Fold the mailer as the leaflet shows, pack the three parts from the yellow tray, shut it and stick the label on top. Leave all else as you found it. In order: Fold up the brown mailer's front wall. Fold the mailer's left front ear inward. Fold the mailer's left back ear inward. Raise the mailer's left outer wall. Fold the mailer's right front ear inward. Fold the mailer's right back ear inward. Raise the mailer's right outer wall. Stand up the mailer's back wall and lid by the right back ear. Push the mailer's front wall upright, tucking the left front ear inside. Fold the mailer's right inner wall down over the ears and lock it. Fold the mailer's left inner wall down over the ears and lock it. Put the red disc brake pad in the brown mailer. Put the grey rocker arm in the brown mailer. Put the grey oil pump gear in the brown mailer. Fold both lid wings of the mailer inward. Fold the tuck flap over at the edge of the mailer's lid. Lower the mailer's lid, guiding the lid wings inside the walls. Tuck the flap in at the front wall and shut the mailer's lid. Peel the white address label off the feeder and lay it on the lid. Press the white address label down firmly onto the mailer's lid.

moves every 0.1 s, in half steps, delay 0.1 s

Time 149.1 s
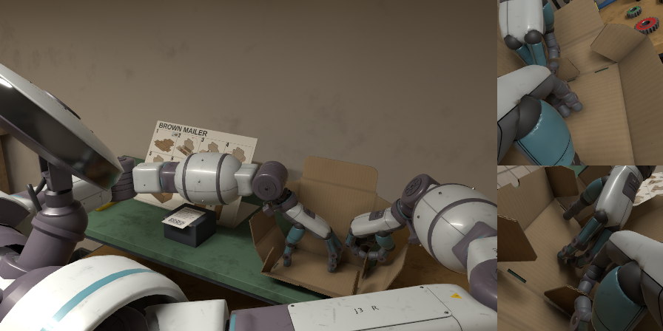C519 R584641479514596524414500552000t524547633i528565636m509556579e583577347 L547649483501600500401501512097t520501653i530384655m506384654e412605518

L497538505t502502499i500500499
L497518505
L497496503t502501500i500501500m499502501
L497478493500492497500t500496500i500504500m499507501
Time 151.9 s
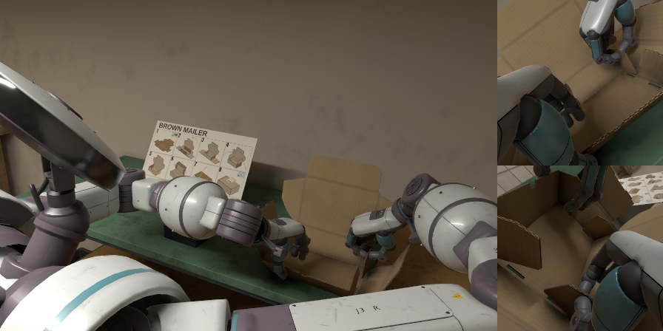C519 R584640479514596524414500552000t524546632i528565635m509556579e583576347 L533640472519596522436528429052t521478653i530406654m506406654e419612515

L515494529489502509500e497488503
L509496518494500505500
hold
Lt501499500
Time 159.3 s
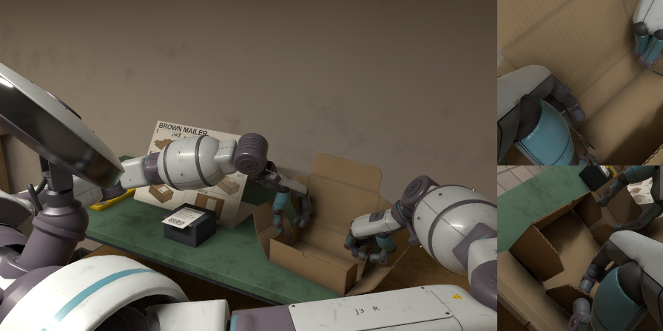C519 R584641479514596524414500552000t525542633i528568635m509556579e583577347 L535632504505600496417502445051t521479653i530406654m506408654e403607520

Rt499489501i498513500m500498509
Rt499490501i498511500m500500507 Lm499487504
Rt500491500i499510500m500500505
Rt500495499m500500504
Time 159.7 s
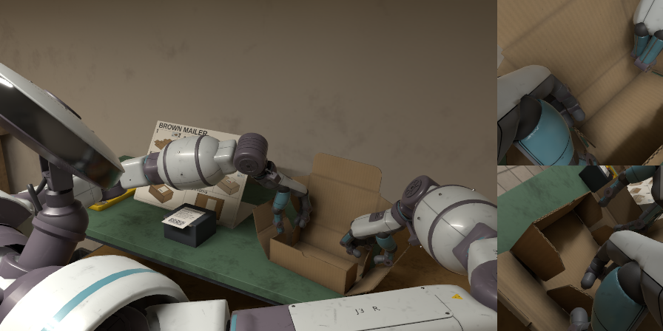C519 R584641479514596524414500552020t524529634i525584635m509554589e583577347 L535631504505600496417502445052t521478653i530406654m506405655e402607520

Rt500499499
Lm498488503
hold
Rt500501500
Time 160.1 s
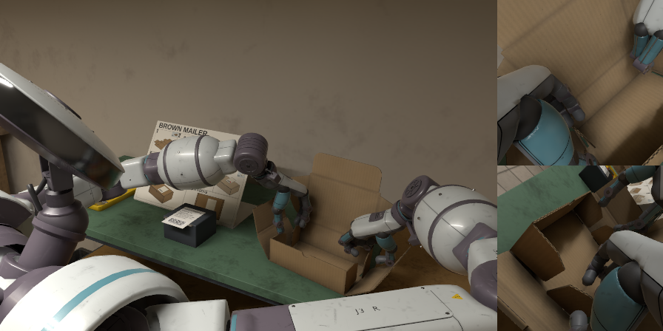C519 R584641479514596524414500552025t524526633i525589635m509554592e583577347 L535631504505600496416502445052t521478653i530406654m506405655e402607520

Rt500501500 Lm499489503
R503500503
R502480499
R501458494 Lm499489502
R496444483500502503500
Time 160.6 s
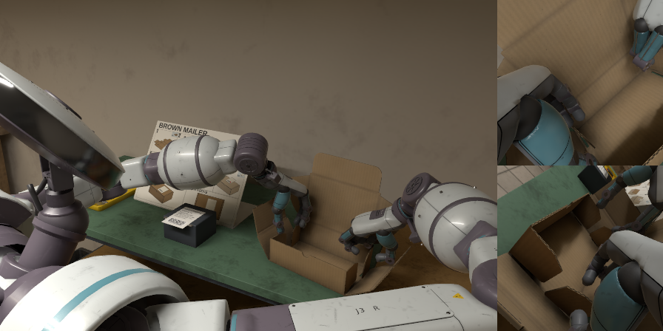C519 R584638478514596524414500552024t524527633i525589635m509554592e583576346 L535631504505600496416502445052t521478653i530406654m506406655e402607520

R490440469501506507500
R485434453500510510500
R481430438503514513500
R487440436503516513500 Lm499490503
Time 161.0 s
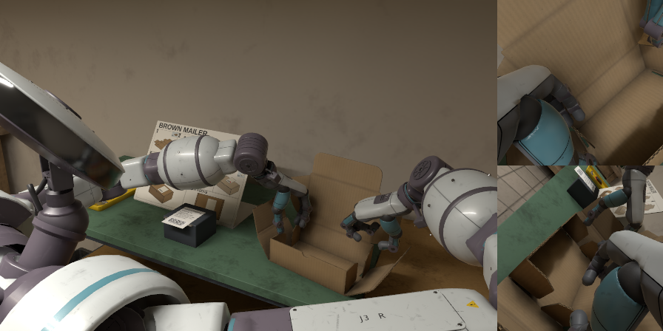C519 R581624470511596524418495556024t524527633i525589635m509554592e582572338 L535631504505600496416502445052t521478653i530406654m506405654e402607520

R501458440503516516500
R526484446504520520500
R553508447504524525500
R577528443504530527500e493544434 Lt500500499m499491503
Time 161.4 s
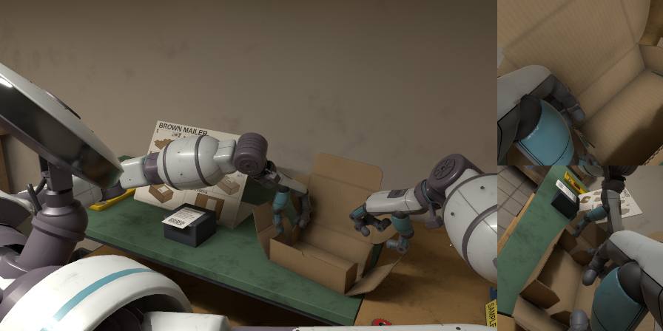C519 R582616457503596526428484567024t524527633i525589635m509554592e581572321 L535631504505600496416502445053t521478653i530406654m506405654e402607520

R590538440504532530500
R590542443505532529500 Lm500492503
R581538450506528526500
R564530461504522520500
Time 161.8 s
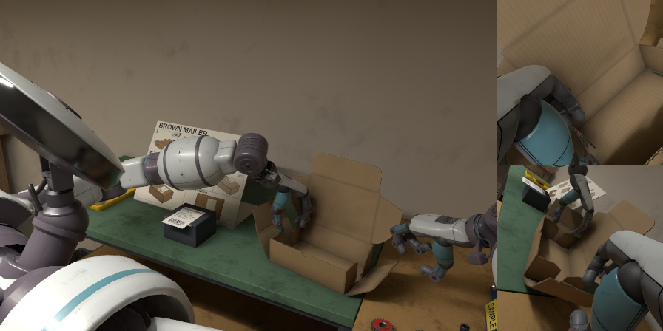C519 R599623445489594531450468580024t524527633i525589635m509554592e579581307 L535631504505600496416502445053t521479652i530406654m506405654e402607520

R547522472503516513500 Lt500499501m499491503
R526512487502510506500
hold
hold
